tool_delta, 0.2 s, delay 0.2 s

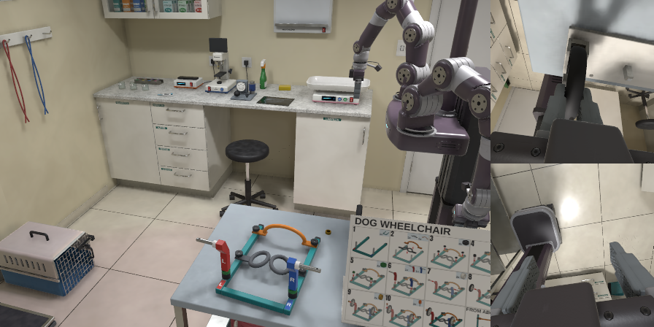R 540 563 1901, 0 100 0, 28 0 96, 94. L 707 797 1088, 15 86 49, -95 0 30, 20. Base. Camera 898, -1 44 90, 100 2 0

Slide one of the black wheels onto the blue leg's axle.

R500500500500500500500 L492500486500500500481
